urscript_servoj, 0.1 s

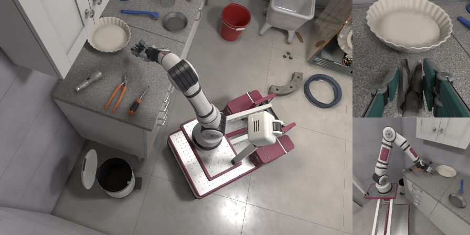R joints 37 26 -49 124 -49 -27 -134, 472 -576 976, 26 -75 -61, -90 -42 13, 33. Torso joints 325. Camera 793 294 2264, -24 -30 -92, -89 45 9
servoj([0.6395, 0.4552, -0.8485, 2.1728, -0.8609, -0.4782, -2.3391])
rq_move(185)
set_torso([0.325])

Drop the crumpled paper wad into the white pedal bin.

servoj([0.5095, 0.4067, -0.8679, 2.2435, -0.7792, -0.4573, -2.3868])
rq_move(203)
